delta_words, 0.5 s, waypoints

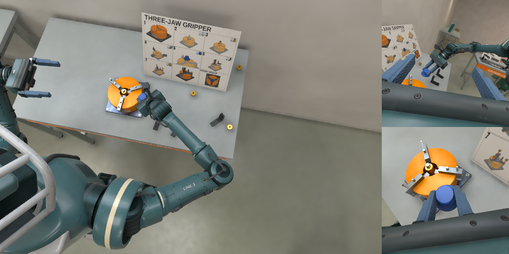R -213 948 389, -49 69 53, 74 0 67, 33. L -475 717 362, 100 7 -5, -5 -11 -99, 110. Base. Camera 1079, -1 97 26, 100 1 0

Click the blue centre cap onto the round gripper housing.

R left 96 up 4 away 50 ccw 6 close 33 L right 0 B500500500
